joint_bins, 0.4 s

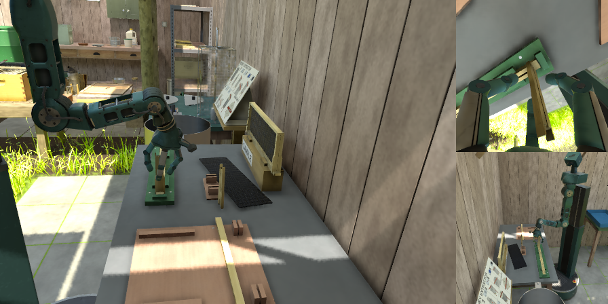R joints 30 -6 111 16 -80 159, 331 -110 88, -18 12 -98, -98 10 19, 54, tips 0 -36 152, 31 18 153, -30 17 152. Torso joints 832. Base. Camera -162 -922 554, 65 66 -38, 73 -68 5

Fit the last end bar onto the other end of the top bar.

130 144 170 127 73 144 96 128 128 128 128 128 128 127 128 128 128 128 128 128
